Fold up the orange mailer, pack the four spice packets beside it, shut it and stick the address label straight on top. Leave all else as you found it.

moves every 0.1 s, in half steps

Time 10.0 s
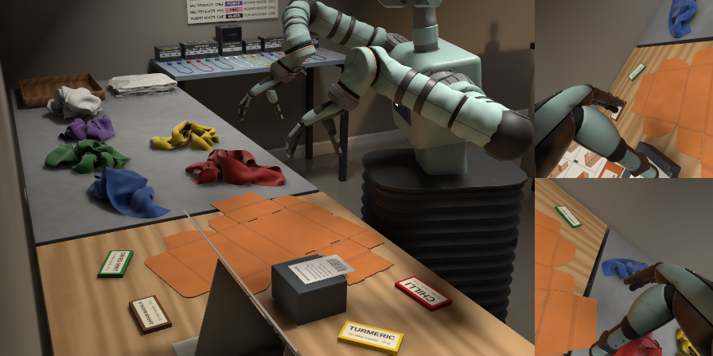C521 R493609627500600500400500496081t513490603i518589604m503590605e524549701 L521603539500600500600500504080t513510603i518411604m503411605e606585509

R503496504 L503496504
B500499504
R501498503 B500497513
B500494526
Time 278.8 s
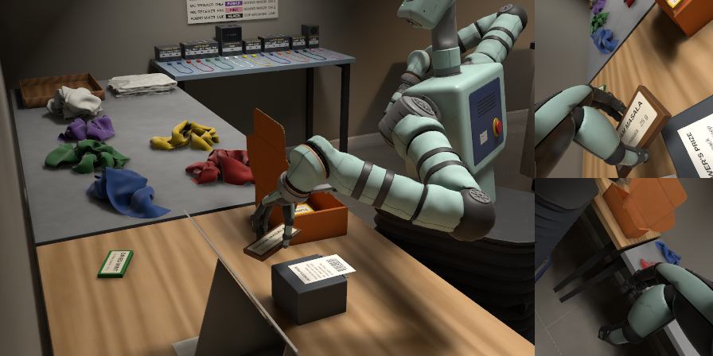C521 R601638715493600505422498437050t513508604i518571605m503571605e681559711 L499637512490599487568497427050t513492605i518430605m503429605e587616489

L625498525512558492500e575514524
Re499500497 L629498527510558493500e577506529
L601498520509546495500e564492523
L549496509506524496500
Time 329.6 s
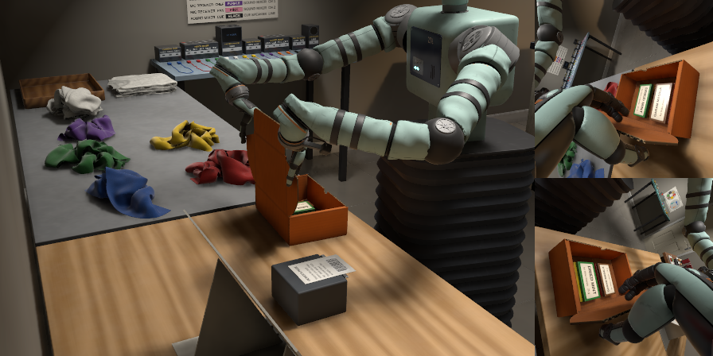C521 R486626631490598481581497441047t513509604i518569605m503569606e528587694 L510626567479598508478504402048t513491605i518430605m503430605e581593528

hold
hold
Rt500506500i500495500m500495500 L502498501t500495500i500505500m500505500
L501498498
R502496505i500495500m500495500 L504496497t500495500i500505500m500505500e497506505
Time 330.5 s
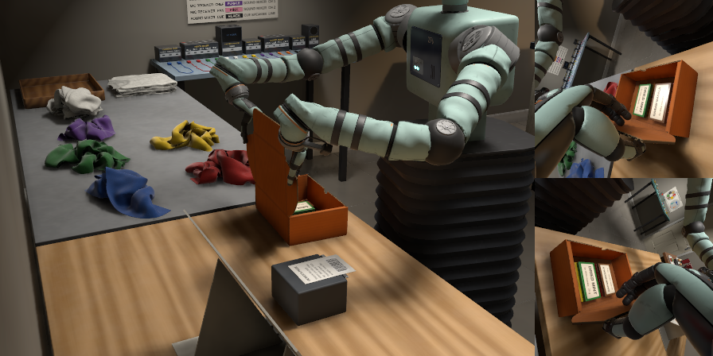C521 R486626632490598480581496441031t513517604i518561605m503560606e528587694 L510626566479598508478504402033t513484605i518439605m503438605e582594528

R502496505t500504500i500495500m500494500 L504496500t500496500i500505500
R502496505t500499500i500495500m500499500 Lt500495500i500505500
R502498505i500495500m500500499 L504498502t500495500i500505500
R504498506499502502500i500495500 L505498503t500495500i500505500
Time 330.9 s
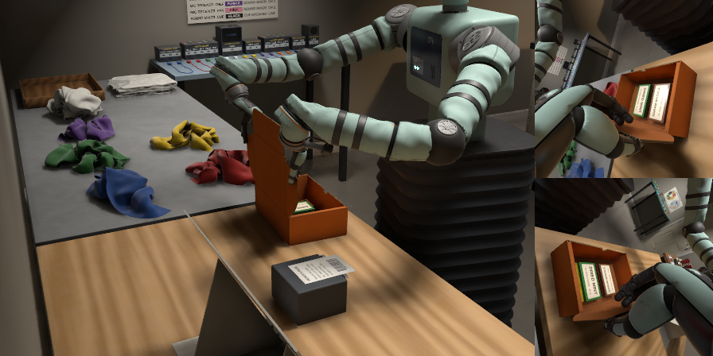C521 R486626633490598481581496441025t512518605i518554605m503557606e528587695 L510626565479598508478504402025t513479605i518446605m503436605e582594528

R506496507499504502500i500495500 L507496503499496502500t500501500i500505500
R507496508500506500500i500494500 L509496504499494502500i500505500
R509498509500506500500i500494500 L509496504500494500500i500505500
R510496507499506502500i500494500 L511496505500494500500i500506500
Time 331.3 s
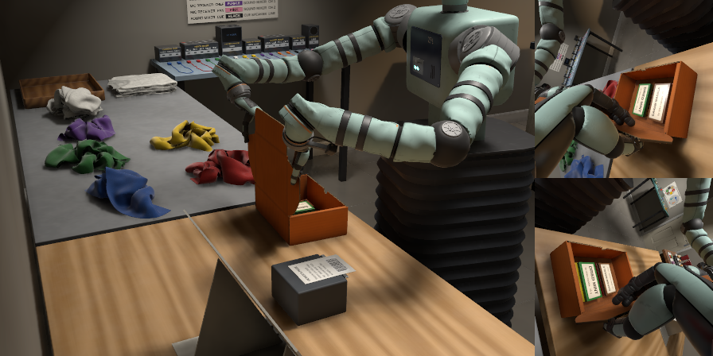C521 R487626634489598481579497438022t512517604i518548606m503557605e529589698 L512626566479597507482503402022t513479605i518452606m503436605e584595527

R511496505499506502500t501502500i500495500 L511496505499492502500i500506500
R513498506500508500500t501510498i499495497m500497499 L511496505499492502500t500496499i500503499m500501499
R513496506498508499500t502519496i499491495m500494498 L511496505500492500500t501488497i500506497m500504499
R514496504497508501500t502520495i499491495m500493498 L512496508500492500500t502483496i499507496m500506499
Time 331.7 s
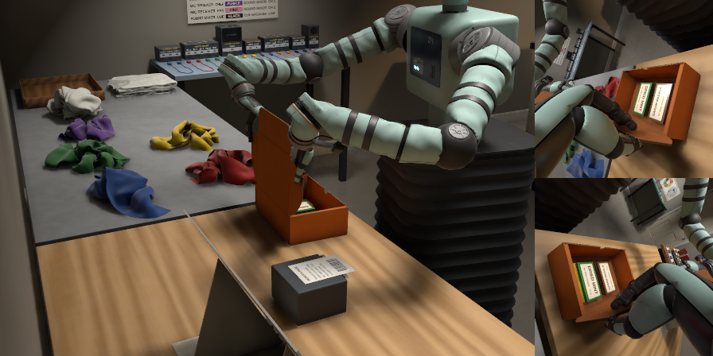C521 R489626634487597481575497434012t512523604i517539603m503557605e530592703 L514626566478597505487503401016t512477604i518458604m503437605e587596526

R512496503499508502500m500492497 L511498510499492502500t501489497i499503498m500504499
R512496503500508500500t503515495i500493496m500490496 L509496509499494502500t502491497i499504498m500505499
R513498501500506500500t504517493i500492495m500490496 L509496509500494500500t503489496i500506497
R511498501500506500500t505517493 L507498508500494500500t503488496i500507496m500504499
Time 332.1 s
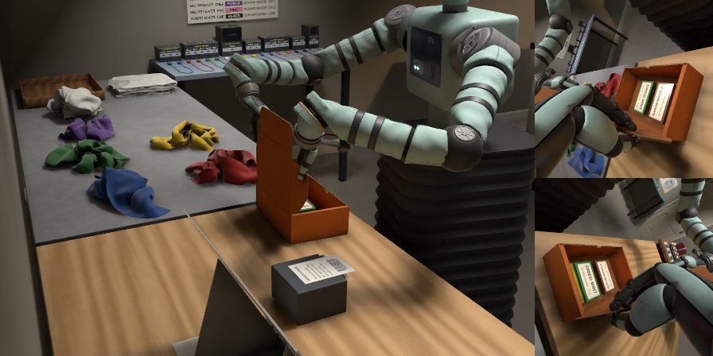C521 R491626635485597482572498430004t511528603i518535601m503554604e531594706 L516626567477597504493502400009t511472603i517460603m503441604e590596525

R508496502500506500500t505520493i498492497m501488496 L506496507499494502500t504485495i500508496m500504499
R506496501499504502500t506520493i499490496m501490497 Lt504483494i499508496m500504499
Rt507521492m500491497 L503496504500498500500t505481492i499508495m500505498
Rt507522491i499488494m500491497 Li498507496
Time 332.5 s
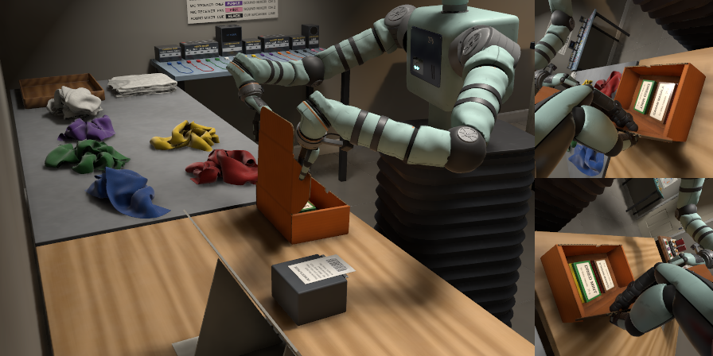C521 R492626635484597482570498428002t510528603i517535602m504551604e531595707 L516626568476597503495502400005t511470603i519462602m504442604e591597524

Lt506480492i498511495m500508498
Rt508523491 Lt509480492i500513494m500505499
Lt509479492i500514494
Lt509478491i499513494m500505499
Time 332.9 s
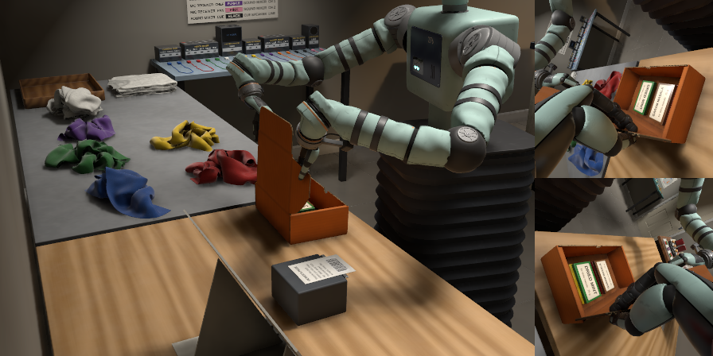C521 R492626635484597482570498428001t510527603i517534602m504549604e531595707 L516626568476597503495502400002t509469603i517463603m504445603e591597524

hold
hold
Lt509478490i498514492
Rt509524490
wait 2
R511496496500514500500 L506496511499486502500
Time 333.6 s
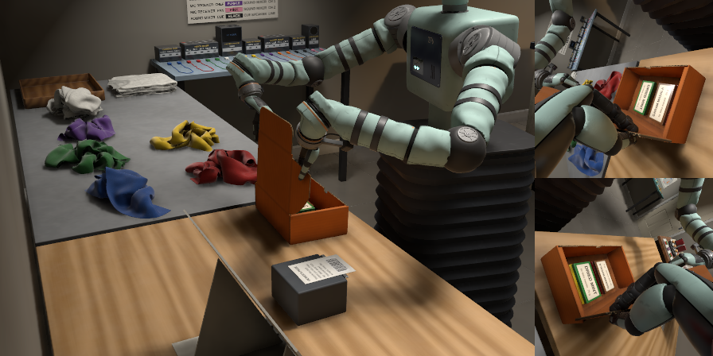C521 R492626634484597483569498427001t510528603i517535603m505549604e531595707 L516626568476597503497502400002t510469603i518463603m504446604e591597524

R519496491500528500500 L510496520499472502500t510478490
R523496489499530502500 L512496526500466500500
R523496489497530501500t509525489i498487492m499497499 L509496528500466500500
R520496485495532497500m499500501 L504496529504468502500t510476489
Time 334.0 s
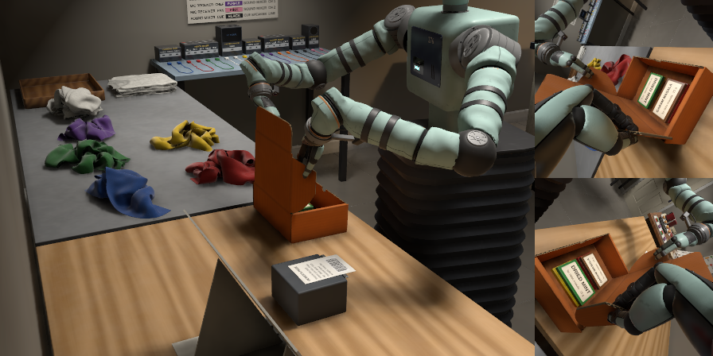C521 R496626632480597486550498413000t513527604i517536603m504543602e534598712 L518626572476597497521502402002t511470603i518463603m504447603e596598523

R517496483493532497500t507524490m500499500 L501496527505468503500
R513498482493530497500 L499496526507468503500
R514498480493530497500 L499496526507468503500
R512496479492530498500e515524496 L497496525507468503500
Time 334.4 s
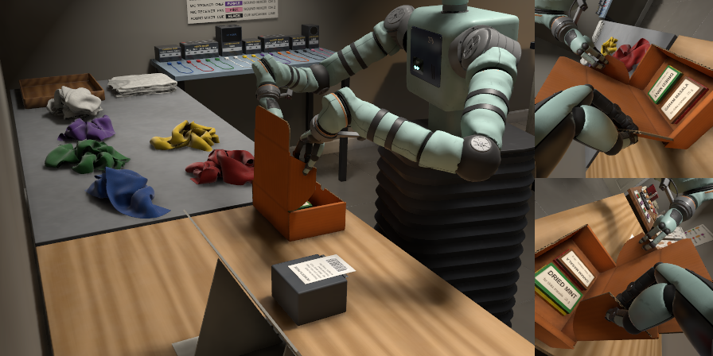C521 R498626628479597487531493405000t516527604i518537604m504542602e537602714 L518626577476597496541506409001t511470603i518463603m504448603e598601524

R510496478492532498500t502523490i497484490 L493496525509468504500i498514492m499501500
R508498477491532496500 L491496524508468506500e500528520
R504498478491530496500 L490496522506468505500t510477489m500502499e496530522
R501498478492530498500 L487496518507468503500
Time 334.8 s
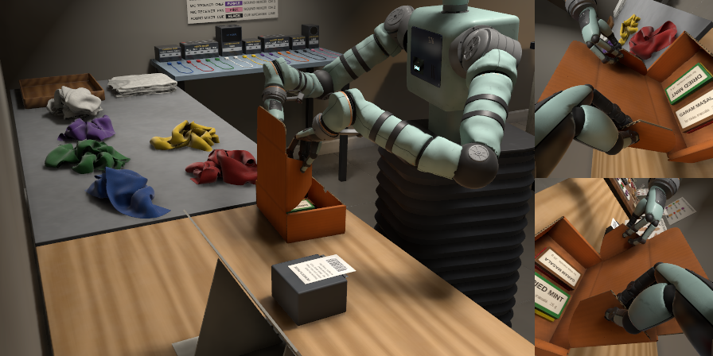C521 R499626624478597486507487401000t517527604i518538604m504542602e539607713 L515626581474596495562513422002t513470604i517462604m503449603e599606527

R499498478492528498500 L485496517507470503500
R500498487494518499500t500522491 L490496513505480503500
Lt506478490i498517490
hold
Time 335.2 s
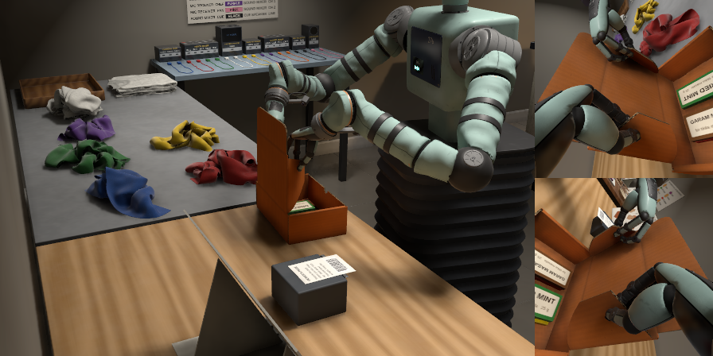C521 R498626621477596485493483402000t517528604i518538604m504542602e541609711 L513626583473596495572516433002t515470604i518460605m504451602e598610530

R503498499500500500500
hold
Lt504478490i498518490
R506500501499500502500t499522491 L505498504499500502500
R522506506496502514500 L520504509494502513500
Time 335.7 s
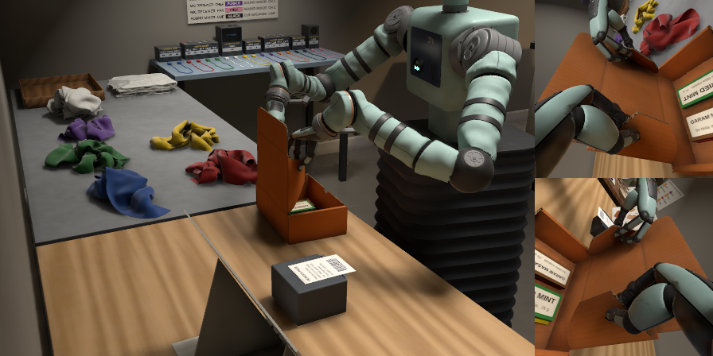C521 R499626621475596485493483402000t516528604i518538604m504542602e541609711 L514626583472596494572517433001t515470603i517460605m504451602e598610530

R536512512490502526500 L535512514488504525500
R543518516487502532500 L541516517487504532500
R542522515487502532500 L541520517487504532500
R538526513487500532500 L537524515487502532500t504479491
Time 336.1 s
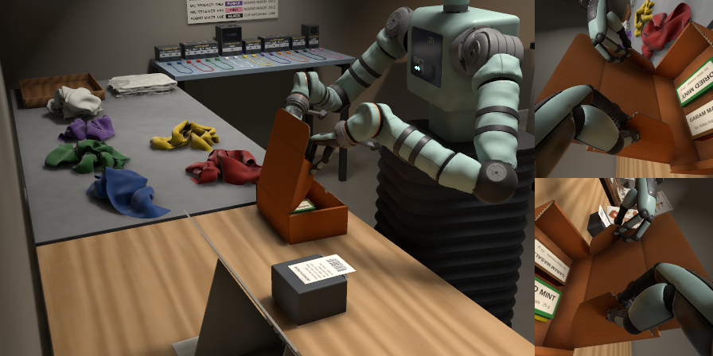C521 R507629624453586478496473404000t515528604i518538604m504542602e553619718 L521630586450586487565527429001t515470603i517460605m504451602e612618533

R536528512487500532500 L535528514487500533500
R534532512487500532500 L533532513487500533500
R533534511488500534500t499521492i497483490 L530534512487500532500
R531538510488500534500 L528536511489500533500
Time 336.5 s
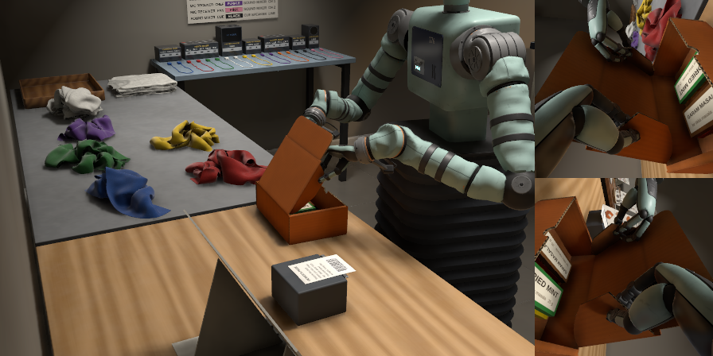C521 R513635627434569471504465407000t514528604i518538604m504542602e569629724 L528636588431570480558536427001t514470603i517460605m504451602e629625541

R527540508487500533500 L526538510488500534500
R523540506487498532500 L522540510487500533500
R522542506489498533500 L518542508487500533500t503479491
R517544506488500534500 L516544508487500532500
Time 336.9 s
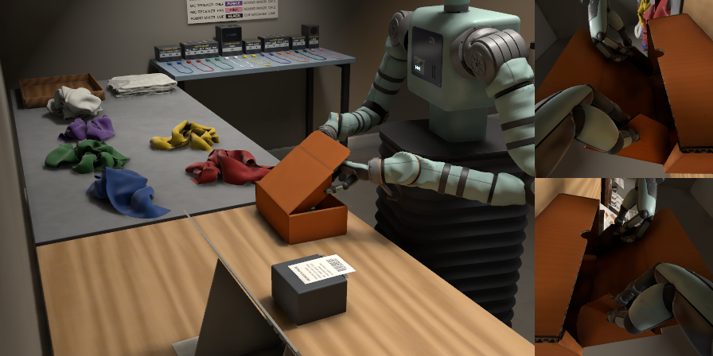C521 R517644628420549466513459410000t514527604i518537604m504542602e584633727 L532644589416548474548542423001t514470604i517460605m504451602e645630553

R515542505487500532500 L515544507488500530500
R512526503493500519500 L509528504492502518500
hold
L499502502499500502500
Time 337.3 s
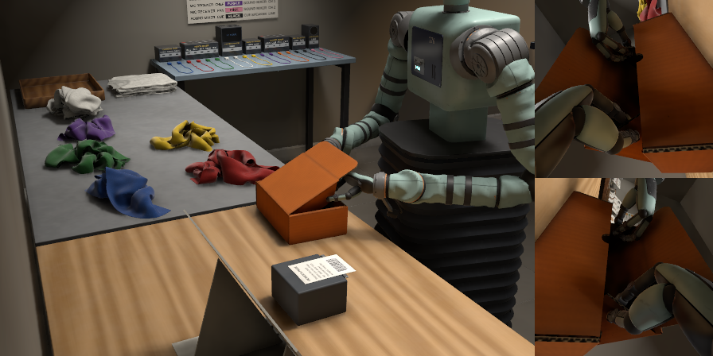C521 R519648629414537464518456412000t514527604i518538604m504542602e592635726 L533649590411537473542544421001t513470604i517460605m504451602e651632563

L499500502
R501500498
hold
Rt500512496i498490495 Lt502488496i499511495
Rt500501500i500499500 Lt500499500i500501500
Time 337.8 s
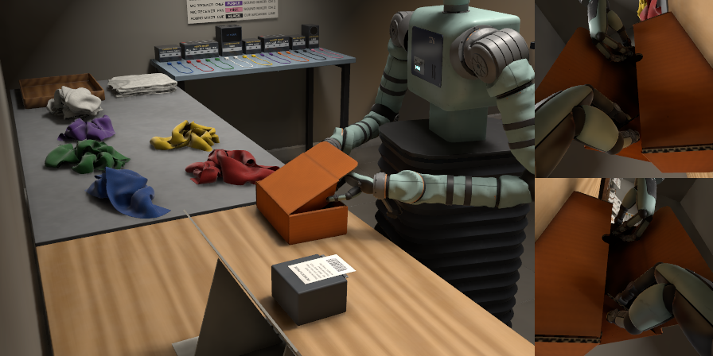C521 R519648629414537464518456412001t514527604i518538604m504542602e592635725 L533649590411537473543544421002t513470604i517460605m504451602e651632564

Rt500499500i500501500m500501500 Lt500501500i500499500m500499500
Rt500499500i500502500m500502500 Lt500501500i500498500m500498500
Rt500499499i500503500m500503500 Lt501501499i500495500m500497500
Rt500499499i501507501m500504500 Lt501501499i500495500m500497500
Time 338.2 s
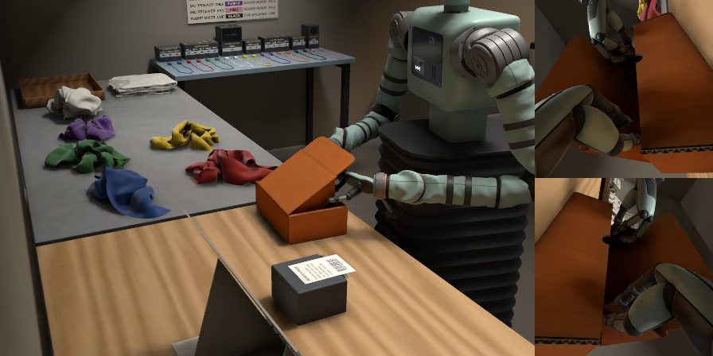C521 R519648629415537464518457412005t513523604i518537604m504544602e592635725 L533649590411537473543544421006t513474604i517460605m504449602e651632564

Rt500495500i502518502m500510502 Lt501506500i500484500m500490502
Rt500494500i500520501m500511503 Lt500507501i500484500
Rt500497500i499512499m500510502 Lm500494502
Ri499508499m499506501
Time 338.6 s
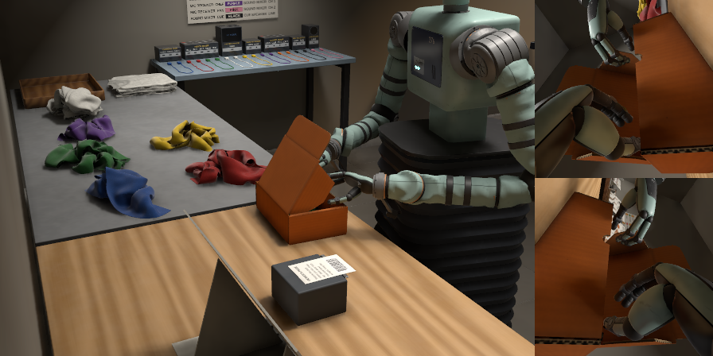C521 R519648629415538464518457412024t513519604i518555605m504556604e592635725 L533649590411537473543544421025t513480604i517443605m504440604e651632564

Rt500501501 Lm500501501
Rm500501501 Lm500502501
R500496504502498501500i500502501m500501501 L503496499498500499500i501499500
R501494516505496503500t500501500 L507494494495502496500
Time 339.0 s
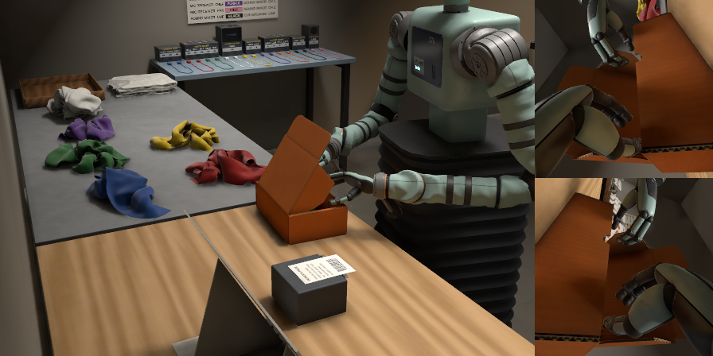C521 R519648630415538464519458411027t513519605i518559605m504559605e592635726 L533649590411537473543543420026t513481605i518442605m504441605e651632563

R501494527510496502500 L512490488492504494500
R499492535511496501500 L518488486489506495500
R509488537513494501500 L528486491488506492500
R528486535519492502500 L542486500485508489500
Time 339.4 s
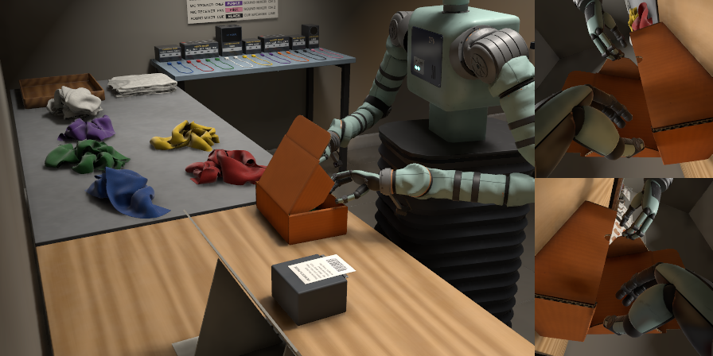C521 R520647636416540464523465409026t513520605i518559606m503559605e588630735 L537647587412540473542535416026t513481605i518441605m504441605e653627554

R531488537521490497500 L546486497485510484500
R513488543520492490500 L535488481490508478500
R487488551520492485500 L523490456496508476500
R464490563519492482500 L514490427497508474500
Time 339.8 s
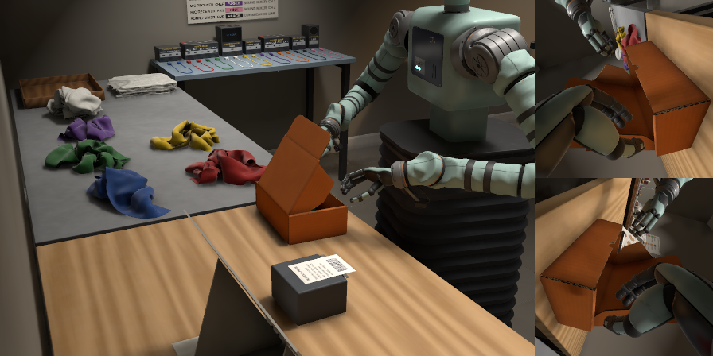C521 R522645647422552466528480406026t513520605i518559606m503559605e580620748 L546645580418552476540521411026t513481605i518441605m504441605e653616537

R460492557516494485500 L509490429497506479500
R477494531 L502494461
hold
R504496502500500500500 L504496502500500500500
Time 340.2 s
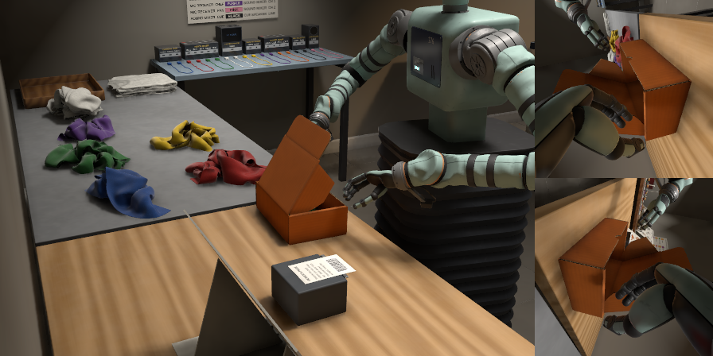C521 R517645653425558467528483406026t513520605i518559606m503559605e571608755 L546645573422558477539517410026t513481605i518441605m504441605e650604526

hold
hold
hold
hold
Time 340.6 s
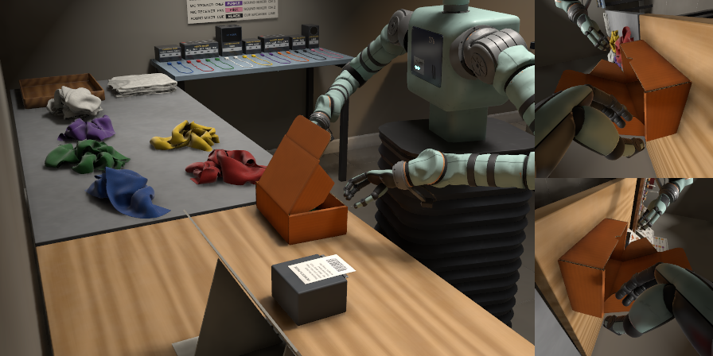C521 R518644653425558467528483406026t513520605i518559606m503559605e571608755 L546645573422558477539517410026t513481605i518441605m504441605e650604525

R498498499 L500500500
hold
hold
hold
R495472515504504482500t500496500i500504500m500504500e476464513 L487486476506502478500t500504500i500495500m500495500
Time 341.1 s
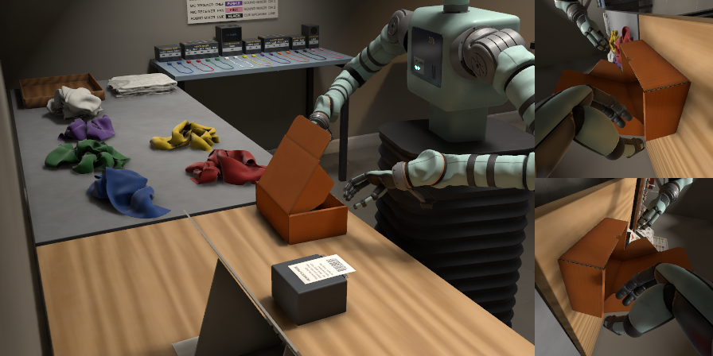C521 R517645653425558467528483406026t513520605i518559606m503559605e570608755 L546645573422558477539517410026t513481605i518441605m504441605e650604526

R487448529507506466500t500495500i500505500m500505500e449422525 L471478453510504454500t500510500i500490500m500489500
R479440526508508460500 L461478447510504445500t500515500i500485500m500485500
R479440517508508460500 L458480447510502445500t500518500i500483500m500483500e375352451
R482438509506508463500 L458482452508500451500t500518500i500482500m500483500e397388481
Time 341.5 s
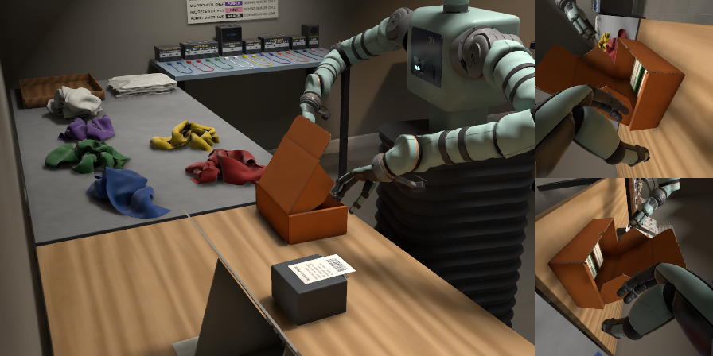C521 R515635658440576474519482404035t513516605i518563606m503563605e559590759 L541643564444581483541510409050t513492605i518429606m504429606e624575510

R487438505505508465500 L461484460508500455500t500516498i500487499m500484499e416428496
R489430495504514467500 L460486468510502460500i500491498e432470504
R487416481503526466500 L451490473512502466500m500495500e439502507
R484404464502534468500 L443492476513500468500
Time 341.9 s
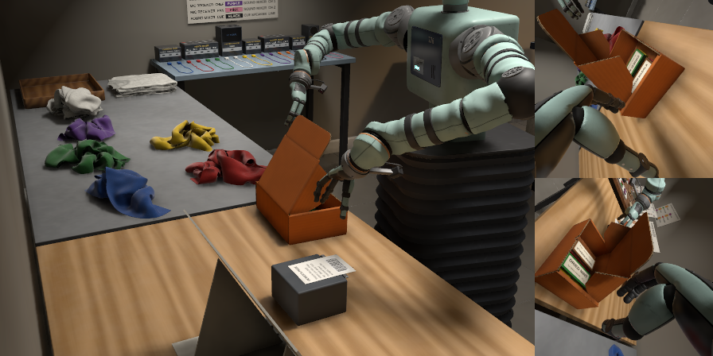C521 R512621658460590482504482402036t513515605i518564606m503564605e549576756 L532641556472595489543502410080t513509604i518414605m503411605e608567510

R483406450504538469500 L438496478513500471500
R489420444500540471500 L433496487512500475500
R501448441492540483500 L432500504507500481500
R521470437488540497500 L432506528503500488500
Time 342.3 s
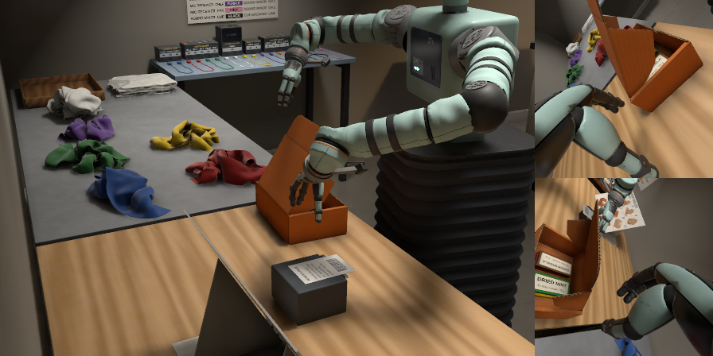C521 R509603645477597491468484406036t513515605i518564606m503564605e537570744 L516641552494600498542501409080t513510603i518412605m503410605e593574515

R541480431484542506500 L430514556502500492500
R552484425480544510500 L429522577
R557488421477544511500 L433528588501500498500e419530566
R555492424480544510500 L449532582501500498500
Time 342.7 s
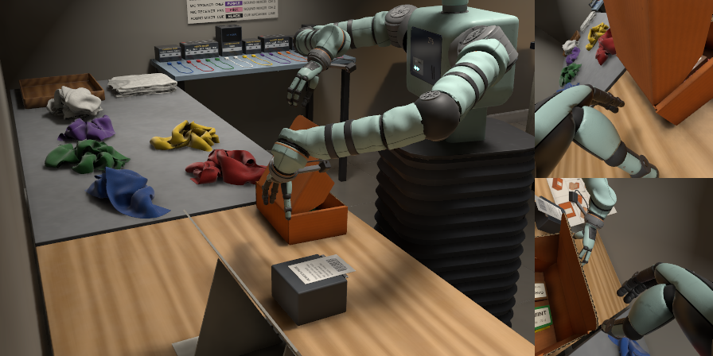C521 R519600629468594487442470424036t513515605i518564606m503564605e528576724 L500646567499600500541500409080t513510603i518412605m503410605e575581527

R549494432481542509500 L471534568
R544500439481538509500 L490536555500500500500
R540504443481534507500 L501538545
R534510452483532503500 L507540536
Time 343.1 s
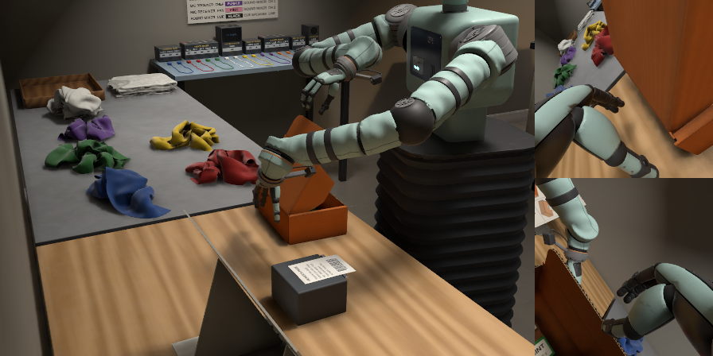C521 R527600614459590484425457449036t513515605i518564606m503564605e528587697 L496655580501600501541500409080t513510603i518412605m503410605e568587536

R525514461483532503500 L509538528
R515516472485526504500 L511530523
R505520485490514502500 L512520517
R494526493e493492501 L515514511
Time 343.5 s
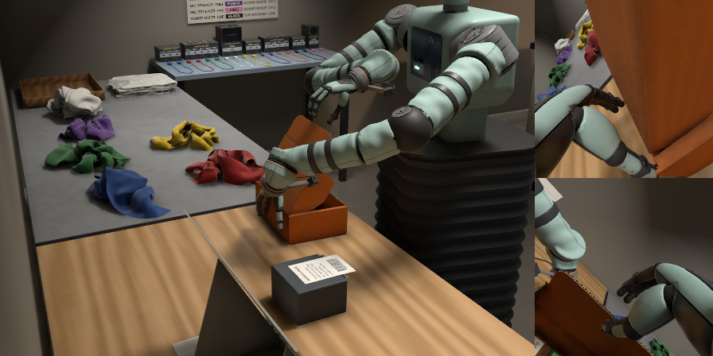C521 R530603607455588483418452468036t513515605i518564606m503564605e535599685 L498662584500600500541500409080t513510603i518412605m503410605e568591539

R481532498e482476514 L516508508
R478528501500500500500e484476515 L513504506
L507498503
R499500502
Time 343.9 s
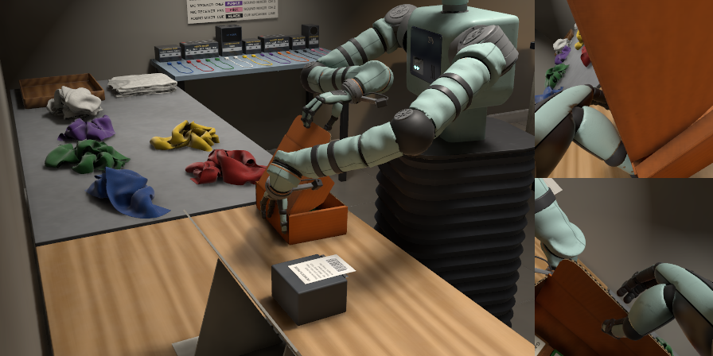C521 R526610606455587483418452469036t513515605i518564606m503564605e533595687 L500664585500600500541500409080t513511603i518412605m503410605e570592537

L504496502
hold
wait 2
R505496504 L503496504
R506496505
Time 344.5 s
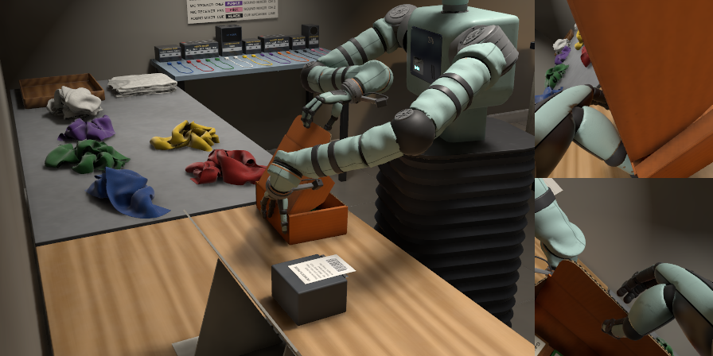C521 R526609606455588483418452469036t513515605i518564606m503564605e533595687 L500664585500600500541500409080t513511603i518412605m503410605e570592537

hold
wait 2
Rt500503500i500497500m500498500 Lt499500499
R501498503499500502500t500507500i500494500m500495500 Lt500499499
Ri500494500m500495500 Lt500499500
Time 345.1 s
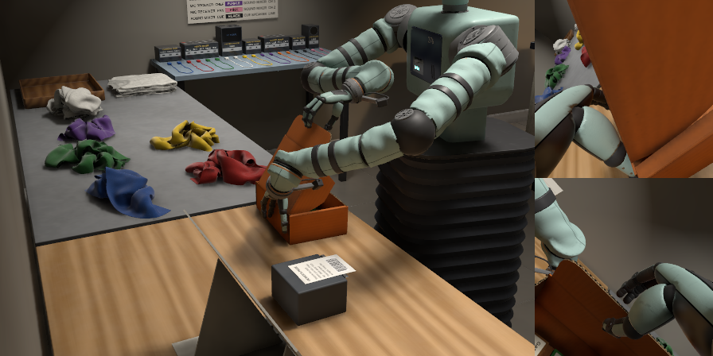C521 R527609606455587483418452469033t513517605i518562606m503563605e533595687 L501664585500600500541500409080t513510603i518412605m503410605e570592537

Rt500505500i500493500m500494500 Lt500500501
R501496503499500502500t500505500i500493500m500494500 Lt500501501
Ri500493500m500494500
Rt499504500i500493500m500494500
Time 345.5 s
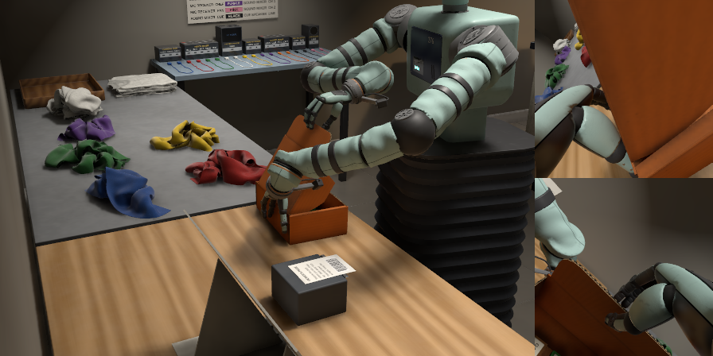C521 R527609606454587483419450469018t513524605i518554606m503555606e533595687 L501664585500600500541500409080t512511603i518412605m503410605e570592537

R504498502499500502500t499505500i500493500m500494500
Rt500505500i500493500m500494500
Rt500506499i500493499m500494499
R501498503499500502500t500506500m500494500 Lt501499501
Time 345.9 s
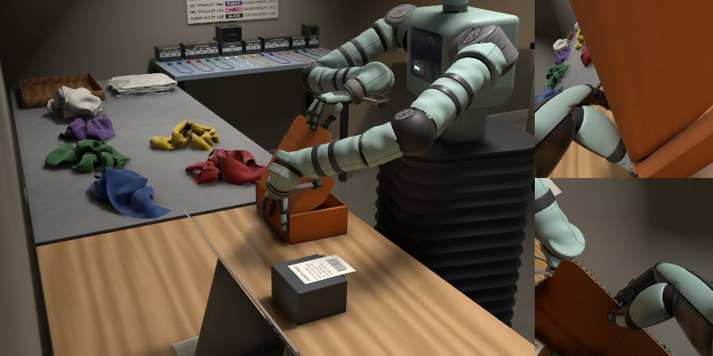C521 R527610606453586483419450469004t513530605i518545606m503547605e533595687 L501664585500600500541500409080t512511603i518412605m503410605e570592537

Rt500505500i500497499m500495500
R501498503497500505500t500502499i500497499m500500499
R501498503496500509500t501506497i499494498m500500498 Lt501500500
R503500504493500521500t501511495i499491496m500498498
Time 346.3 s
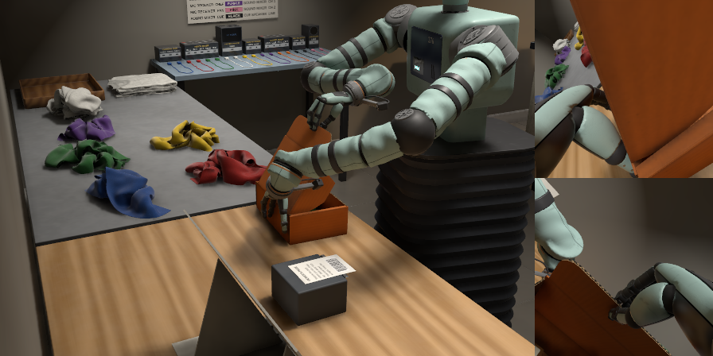C521 R527610606449584481421446470000t513531605i518543606m503545605e533595687 L501664585500600500541500409080t513510603i518412605m503410605e570592537

R503500504488500530500t501512496e498496499
R505502503487500533500i499491496m500497499
R505504504486500535500
R505504504486500535500t501510496
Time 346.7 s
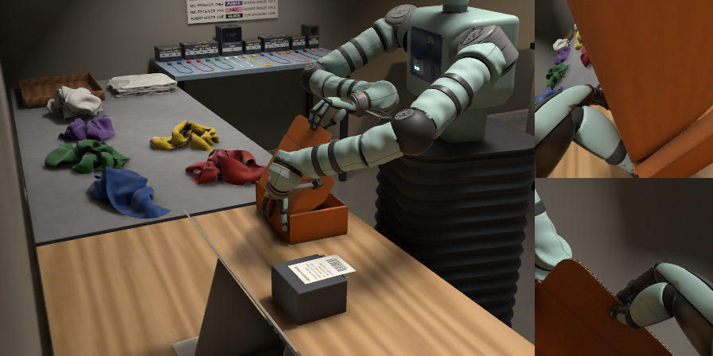C521 R527610606433570475435428475000t513533604i518543605m503544605e533596687 L501664585500600500541500409080t513510603i518412605m503410605e570592537

R504506502487500533500e511518501 Lt500501499
R505510503488500534500e516528503 L501496503
R508514506488500536500e520534505
R512520508487500533500e523538506 Lt500500501
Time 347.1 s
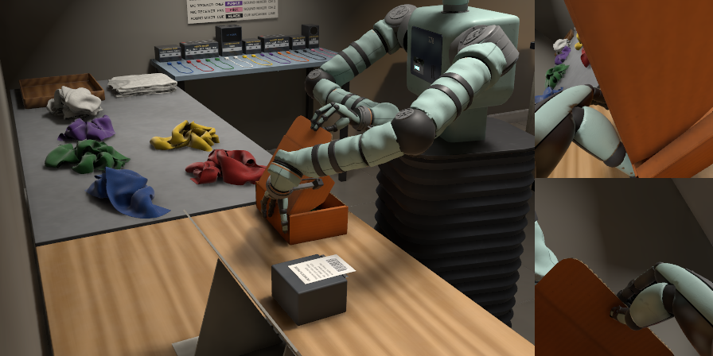C521 R528611607415543469460410484000t513533603i518544606m503545605e537602688 L501664585500600500541500409080t513510603i518412605m503410605e570592537

R514526509487500532500e526538506 Lt500500501
R515536509488500530500e529540505
R516544508490500526500t501508498m501495497e533544504 Li500498499
R511546505492500523500e536542503
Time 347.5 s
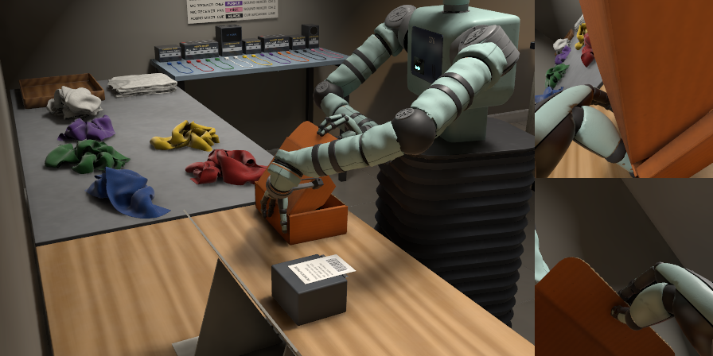C521 R532616608408520466481402493000t512535603i518546606m503546605e543611689 L501664585500600500541500409080t512511603i517412605m503410605e569592538

R504548502494500517500t502507498m501495498e534536503
R494548499497500512500e531532504
R490544498498500508500e530528503 L503498504499500502500i501496499
R492528498 Li502496499
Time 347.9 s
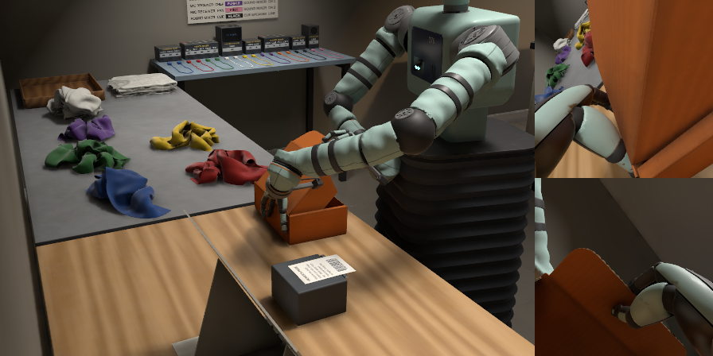C521 R533625608407508465492400497000t512536603i518546606m504547606e550618690 L500664585501600500541500409080t512511603i517412605m503410605e569592538

R491512500 Lt502499501i502496499
L503498504
Lt503499500
Rt501505498i499491497m500496498
